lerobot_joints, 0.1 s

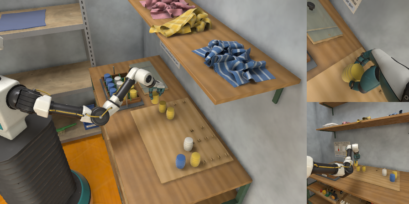R joints 45 51 73 37 -84 6, 532 -614 154, 0 0 -100, 93 -37 0, 44, tips 15 15 124, 24 75 125, 6 72 125, -10 43 56, -22 42 51. Torso joints 319. Base. Camera -551 -1086 1116, 69 31 -65, 41 -91 0
{"j1.pos": 45.3, "j2.pos": 50.5, "j3.pos": 73.5, "j4.pos": 37.3, "j5.pos": -83.7, "j6.pos": 5.9, "grip.pos": 46, "thumb_x.pos": 15.2, "thumb_y.pos": 14.8, "thumb_z.pos": 124.4, "index_x.pos": 24.0, "index_y.pos": 75.1, "index_z.pos": 125.4, "middle_x.pos": 5.8, "middle_y.pos": 72.2, "middle_z.pos": 125.2, "ring_x.pos": -10.0, "ring_y.pos": 43.1, "ring_z.pos": 55.7, "little_x.pos": -22.0, "little_y.pos": 41.6, "little_z.pos": 50.7, "t1.pos": 319.5, "forward.pos": 0.0, "left.pos": 0.0, "turn_left.pos": 0.0}

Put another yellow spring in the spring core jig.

{"j1.pos": 48.6, "j2.pos": 43.6, "j3.pos": 75.3, "j4.pos": 32.0, "j5.pos": -87.1, "j6.pos": 4.7, "grip.pos": 30, "thumb_x.pos": 16.1, "thumb_y.pos": 30.8, "thumb_z.pos": 122.4, "index_x.pos": 23.0, "index_y.pos": 66.5, "index_z.pos": 123.7, "middle_x.pos": 5.8, "middle_y.pos": 64.7, "middle_z.pos": 123.1, "ring_x.pos": -10.2, "ring_y.pos": 43.4, "ring_z.pos": 55.6, "little_x.pos": -21.5, "little_y.pos": 41.6, "little_z.pos": 51.0, "t1.pos": 319.5, "forward.pos": -0.1, "left.pos": 0.1, "turn_left.pos": 0.0}
